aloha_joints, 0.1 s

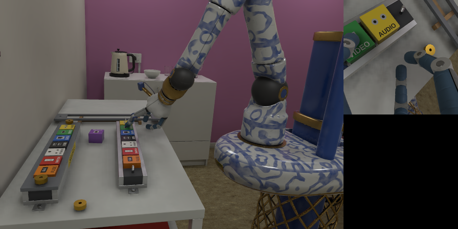R joints -18 18 -24 140 90 -28 59, 427 -172 914, 30 -60 -74, -92 -39 -6, 52, tips 0 -72 145, 13 7 146, -13 8 147. Torso joints 511. Base. Camera 600 731 1214, -28 -92 -28, -96 27 6
[-0.316, 0.320, -0.423, 2.442, 1.564, -0.490, 1.029, 0.36, 0.000, -0.072, 0.145, 0.013, 0.007, 0.146, -0.013, 0.008, 0.147, 0.511, 0.000, 0.000, 0.000]

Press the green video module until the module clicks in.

[-0.316, 0.360, -0.415, 2.418, 1.628, -0.492, 0.950, 0.35, 0.000, -0.069, 0.146, 0.013, 0.007, 0.147, -0.012, 0.008, 0.147, 0.510, 0.000, 0.000, 0.000]
